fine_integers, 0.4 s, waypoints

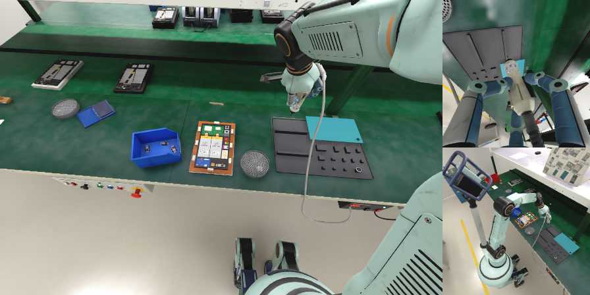R 517 5 231, 30 -36 -88, 76 -47 45, 29, tips 0 -15 144, 22 12 145, -23 14 146. Base. Head 5 58. Camera 50 216 636, 53 5 -85, 9 -100 0
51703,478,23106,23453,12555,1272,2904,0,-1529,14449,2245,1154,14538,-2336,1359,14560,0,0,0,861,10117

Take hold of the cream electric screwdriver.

51702,480,23123,23451,12555,1274,1404,0,587,13196,-1061,-452,12475,887,-495,12499,0,9,0,861,10115
